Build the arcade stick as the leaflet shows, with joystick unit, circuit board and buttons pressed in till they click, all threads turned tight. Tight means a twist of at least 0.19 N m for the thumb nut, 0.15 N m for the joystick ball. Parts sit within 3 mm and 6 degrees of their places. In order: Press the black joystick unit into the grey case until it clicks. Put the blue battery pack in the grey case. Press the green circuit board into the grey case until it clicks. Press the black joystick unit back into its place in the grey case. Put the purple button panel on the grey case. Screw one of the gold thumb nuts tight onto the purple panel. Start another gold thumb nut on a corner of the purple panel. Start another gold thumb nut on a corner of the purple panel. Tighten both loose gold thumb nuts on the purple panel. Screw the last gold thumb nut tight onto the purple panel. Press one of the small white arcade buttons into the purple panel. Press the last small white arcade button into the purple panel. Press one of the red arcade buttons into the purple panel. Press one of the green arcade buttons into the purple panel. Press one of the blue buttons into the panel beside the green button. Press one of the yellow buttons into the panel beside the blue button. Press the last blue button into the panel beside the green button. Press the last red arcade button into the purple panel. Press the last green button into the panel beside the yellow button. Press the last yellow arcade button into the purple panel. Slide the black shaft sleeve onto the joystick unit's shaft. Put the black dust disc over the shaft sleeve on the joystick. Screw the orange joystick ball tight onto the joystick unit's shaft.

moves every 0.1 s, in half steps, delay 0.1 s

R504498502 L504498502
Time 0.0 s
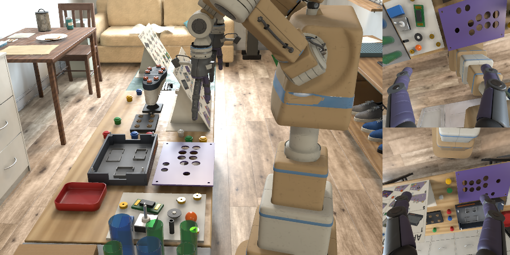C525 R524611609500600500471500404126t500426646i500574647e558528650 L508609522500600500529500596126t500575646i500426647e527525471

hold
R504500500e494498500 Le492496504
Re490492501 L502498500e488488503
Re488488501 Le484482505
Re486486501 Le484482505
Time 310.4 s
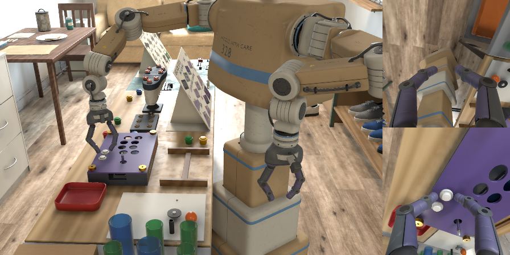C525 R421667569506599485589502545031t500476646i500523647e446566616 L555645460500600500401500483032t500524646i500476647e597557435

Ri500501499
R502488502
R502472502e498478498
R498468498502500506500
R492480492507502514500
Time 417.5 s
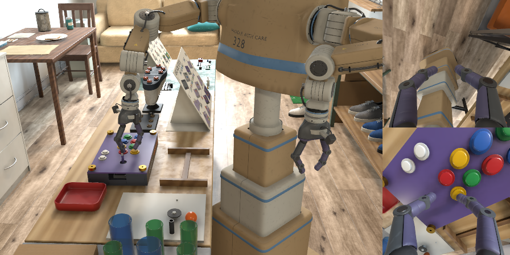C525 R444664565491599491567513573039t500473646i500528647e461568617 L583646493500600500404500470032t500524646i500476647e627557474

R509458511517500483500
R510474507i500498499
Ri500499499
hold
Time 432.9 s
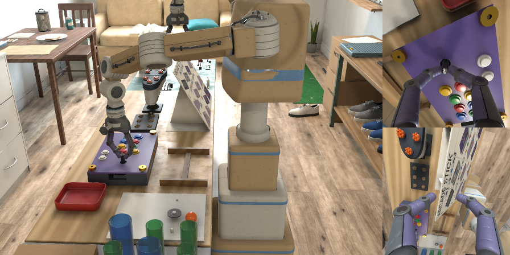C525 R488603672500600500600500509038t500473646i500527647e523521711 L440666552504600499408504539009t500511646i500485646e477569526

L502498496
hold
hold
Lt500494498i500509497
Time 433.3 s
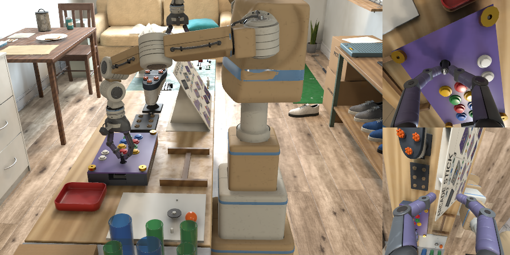C525 R488603672500600500600500509038t500473646i500527647e523521711 L440666552504600499408504539009t500511646i500485646e477569526

Lt500498499i500503499
Lt500501500i500499500
Lt500503500i500497500
Lt500504500i500496500
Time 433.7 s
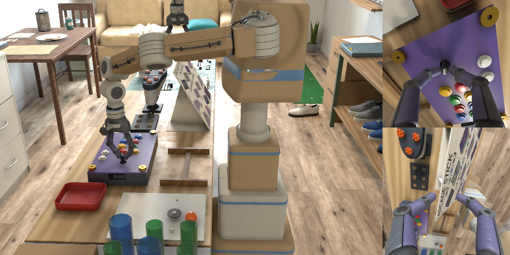C525 R488603672500600500600500509038t500473646i500527647e523521711 L440666552504600499408504539012t500512646i500484646e477569526

hold
Lt500505500i500499500
hold
L504494498t500503500
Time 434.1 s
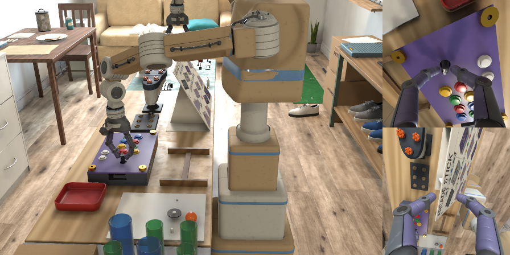C525 R488603672500600500600500509038t500473646i500527647e523521711 L440666552504600499408504539020t500517646i500481646e477569526

L504480498i500500501
L504466498
L504458496
L504460496
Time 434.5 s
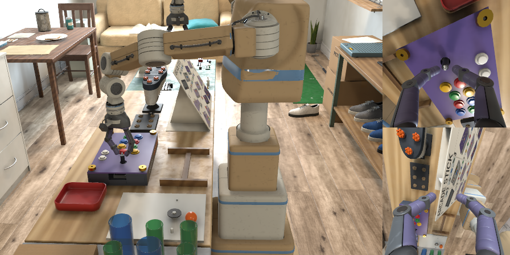C525 R488603672500600500600500509038t500473646i500527647e523521711 L440660552503600499408504539022t500519646i500481647e476565524

L504472498
L504488498
hold
hold
Lt500503501i500497501
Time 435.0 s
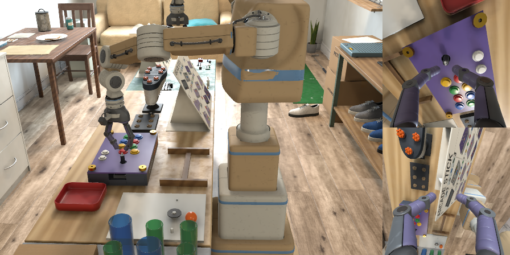C525 R488603672500600500600500508038t500473646i500527647e523521711 L440657552504600499408504539022t500519646i500481647e476563523

Lt500516505i500484504
Lt500535505i500465504
Lt500543500i500453499
Lt500536496i500460496
Lt500523495
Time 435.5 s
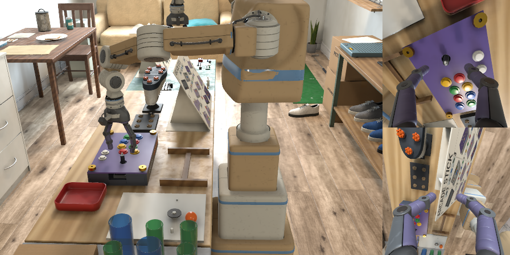C525 R488603672500600500600500509038t500473646i500527647e523521711 L440657552504600499408504539085t500552651i500450652e476563523

Lt500512497
hold
Lt500502499i500499499
L509496488500498500500t500487500i500511500
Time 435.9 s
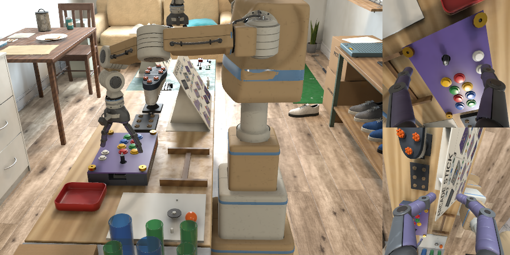C525 R488603672500600500600500509038t500473646i500527647e523521711 L440657552504600499408504539126t500575646i500427647e476563523

L520494473500492500500
L533492456500486500500t500489499i500510499
L543492444502480502500t500493499i500509499
L552494431502476502500t500494500i500510500
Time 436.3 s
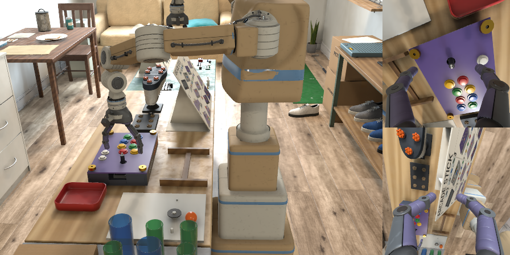C525 R488603672500600500600500509038t500473646i500527647e523521711 L443656548504600499406504534108t500562646i500438647e476562515

L559498421500472500500t500494500i500511500
L563504413500470500500t500494500i500512500
L567508410500468500500t500493500i500511498
L567510410500468500500t500493500i500511492
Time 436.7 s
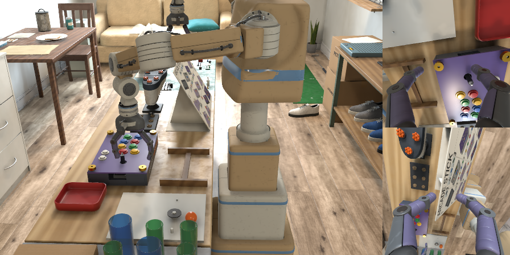C525 R488603672500600500600500508038t500473646i500527647e523521711 L454656532502600500401502515088t500555646i500450647e481562493

L567516410500468500500t500492500i500512486
L567520412500470500500t500492497i500510486
L565524414500470500500t500492494i500504493
L563526415500468500500t500492491i500502496
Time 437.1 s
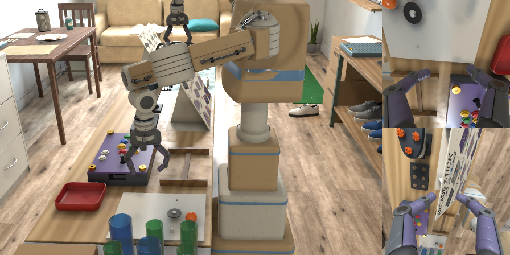C525 R488603672500600500600500508038t500473646i500527647e523521711 L470661511501600500401501489060t500543645i500467633e496565469

L559526423500470500500t500493492e559508447
L554526431498474500500t500496494
L545526443500478500500t500498496
L535522454500482500500t500498495
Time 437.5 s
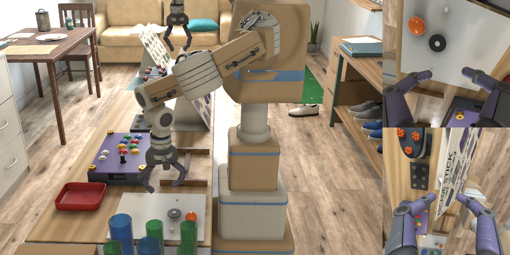C525 R488603671500600500600500508038t500473646i500527647e523521711 L481667495500600500405500469050t500535635i500468630e509567459

L526516465500486500500t500497498i500501500
L519510477500492500500t500498502i500505499
Lt500499499i500499500
Lt500500497
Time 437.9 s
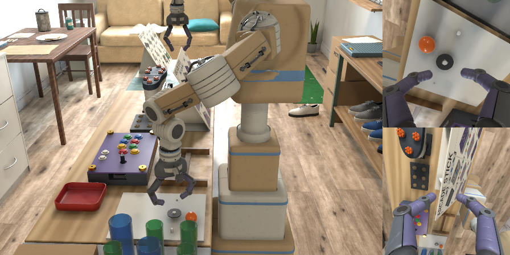C525 R488603671500600500600500508038t500473646i500527647e523521711 L486670489501600500408501461046t500533634i500471630e514568456

Li500497501
Lt500500499
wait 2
L502498504
hold
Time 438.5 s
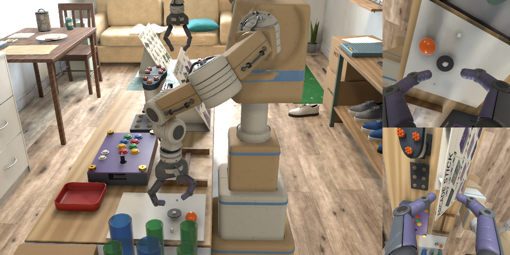C525 R488603671500600500600500509038t500473646i500527647e523521711 L486670489501600500408501461048t500533630i500468631e514568456

hold
hold
L502516502
L504534504498498502500
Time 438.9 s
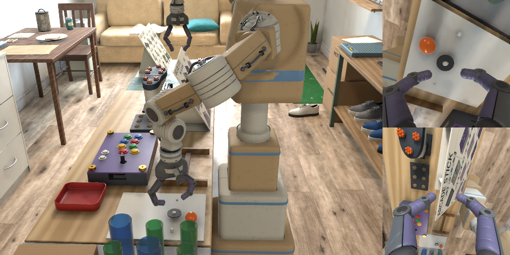C525 R488603671500600500600500509038t500473646i500527647e523521711 L486671489500600500408501461048t500533630i500468631e514568456

L504544504
L504542504
L504530504
L504516504
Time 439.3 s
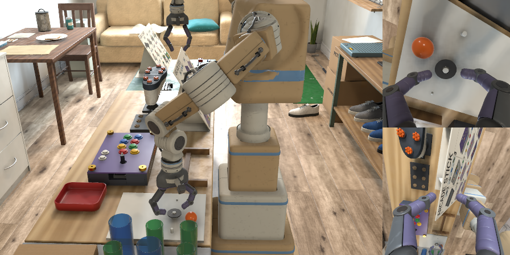C525 R488603671500600500600500508038t500473646i500527647e523521711 L486680490500600499408500460048t500533630i500468631e511572458

L504504502
L504500500
hold
hold
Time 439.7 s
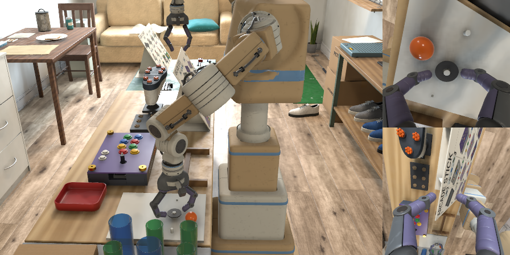C525 R488603671500600500600500509038t500473646i500527647e523521711 L486682490500600500408500460048t500533630i500468631e511574459

Lt500496500i500505500
hold
Li500505500
Lt500494500i500505500
Lt500494500i500505500
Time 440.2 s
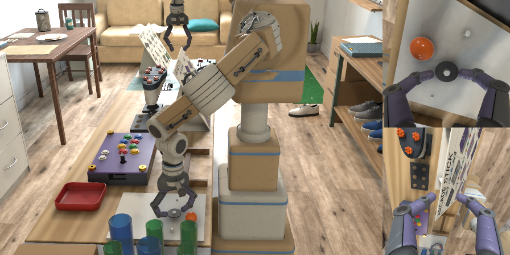C525 R488603671500600500600500508038t500473646i500527647e523521711 L486682490500600500408500460040t500529630i500473631e511574459

Li500505500
Lt500502499i500502499
Lt500500499i500505498
Lt500499498i500505497
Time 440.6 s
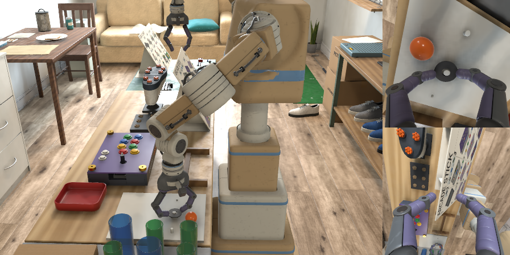C525 R488603672500600500600500509038t500473646i500527647e523521711 L486681490500600500408500460034t500526630i500475631e511574459

L502496500t500496499i500505498
L502492500
L502484502i500504499
L498478504
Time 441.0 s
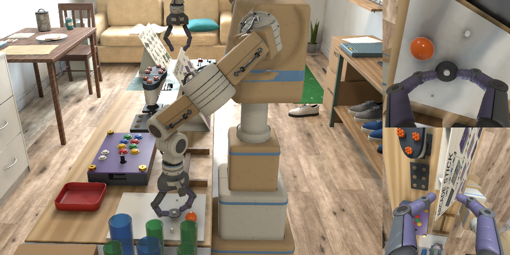C525 R488603671500600500600500508038t500473646i500527647e523521711 L487681490500600500408500460033t500526630i500477630e511573458

L485476521i500505499
L472478542
L459476560500498498500e441496543
L448472571e433492552
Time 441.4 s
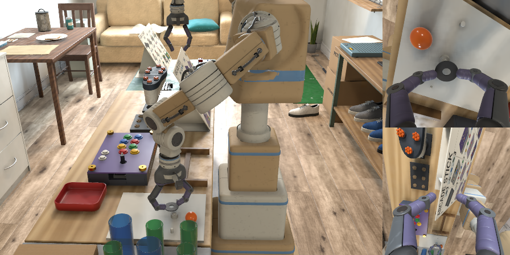C525 R488603671500600500600500508038t500473646i500527647e523521711 L482677496500600500408500460032t500525630i500477631e505572463

L443470579500498500500
L441468583500498500500
L439466585500498500500
L439466585500496500500
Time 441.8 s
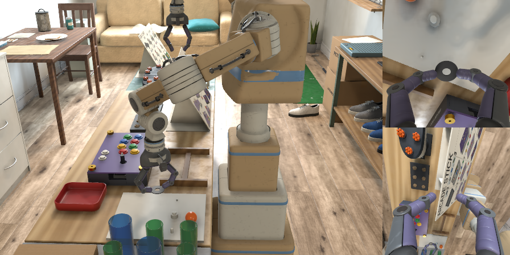C525 R488603672500600500600500509038t500473646i500527647e523521711 L471672510500600500409500459032t500525630i500477631e495571472

L439466587
L441468585500498502500
L439468585500498502500
L441468581
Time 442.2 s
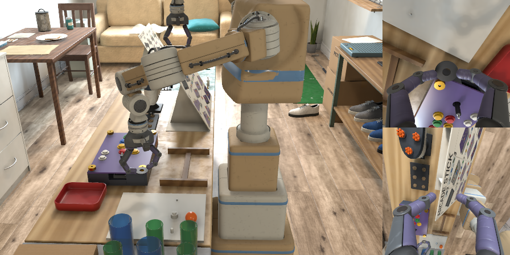C525 R488603672500600500600500509038t500473646i500527647e523521711 L458665528500600500410500457032t500525630i500477631e483569489

L443470577500498500500
L448472571500496502500
L456480562
L465490550
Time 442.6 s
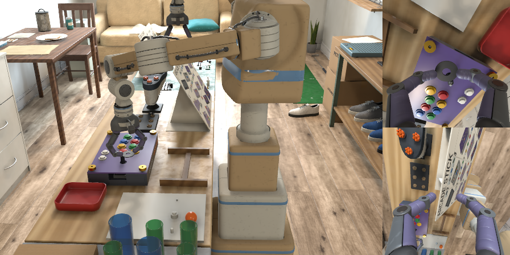C525 R488603672500600500600500509038t500473646i500527647e523521711 L446659544501600500411500455032t500525630i500477631e477567508

L478506531
L491518514
L500516502
L500506498
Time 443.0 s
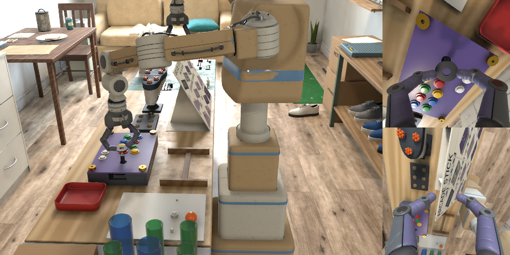C525 R488603672500600500600500509038t500473646i500527647e523521711 L440661552500600500411500455032t500525630i500477631e477569520

hold
hold
hold
hold
L504498494
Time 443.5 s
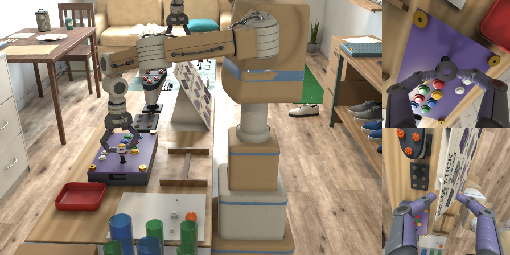C525 R488603672500600500600500508038t500473646i500527647e523521711 L440662552500600500411500455032t500525630i500477631e477569520

L506498494
hold
hold
hold
L504506498498500498500
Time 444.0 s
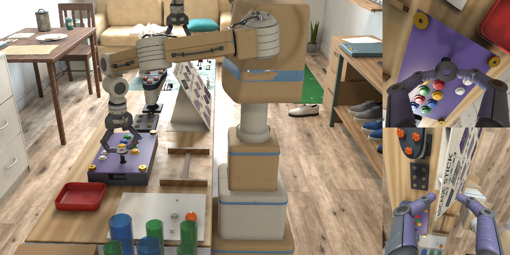C525 R488603672500600500600500508038t500473646i500527647e523521711 L440662552500600500411500455032t500525630i500477631e477569519

L504514498
L504516498498500498500
L504512498
L502508498
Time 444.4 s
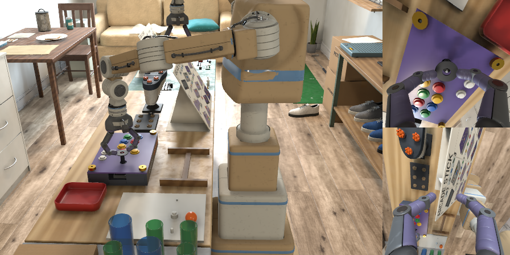C525 R488603672500600500600500509038t500473646i500527647e523521711 L440664552501600499411500455032t500525630i500477631e477571522

L502506498
L504506498
L504506498
hold
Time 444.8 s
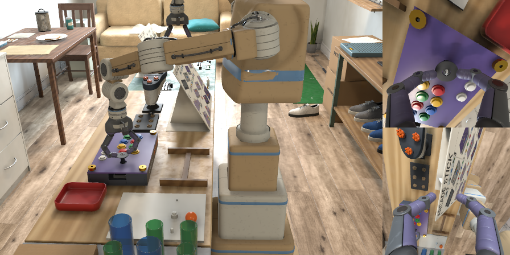C525 R488603672500600500600500509038t500473646i500527647e523521711 L440666552501600498411500455032t500525630i500477631e477572523

hold
hold
L504512496
L504528496
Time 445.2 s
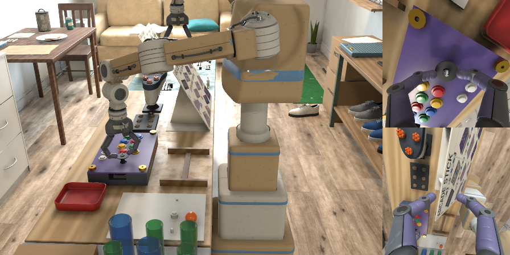C525 R488603672500600500600500509038t500473646i500527647e523521711 L440667552501600498411500455032t500525630i500477631e477572523

L504526498
L502516498
hold
hold
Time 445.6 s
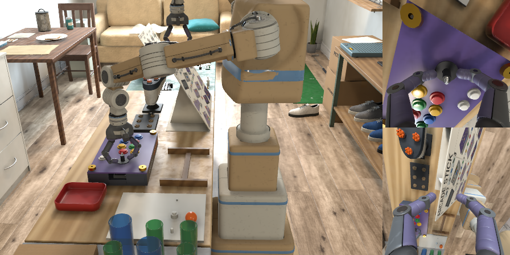C525 R488603672500600500600500508038t500473646i500527647e523521711 L440672552501600498411500455032t500525630i500477631e478576525

hold
hold
Lt500499500i500501500
Lt500501500i500499500
Lt500504500i500497500
